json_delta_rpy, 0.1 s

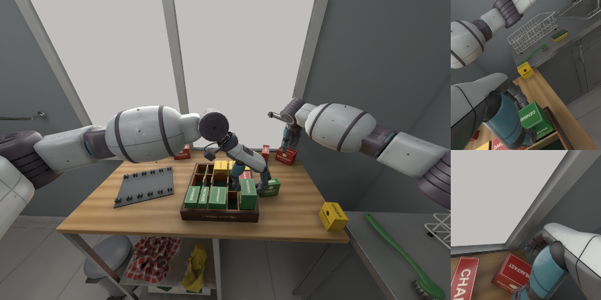R 937 -315 1010, 0 0 -100, 76 -65 0, 82, tips 21 7 153, 30 109 155, 6 110 155. L 597 -64 1040, 1 0 -100, 0 100 0, 46, tips 22 -24 153, 30 -91 155, 6 -91 155. Base. Head 2 32. Camera 222 3 1424, 85 3 -53, 3 -100 0

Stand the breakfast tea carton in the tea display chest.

{"right": {"grip": 0.70}, "left": {"position": {"x": 0.1, "y": 0.0, "z": -4.7}, "grip": 0.27}}
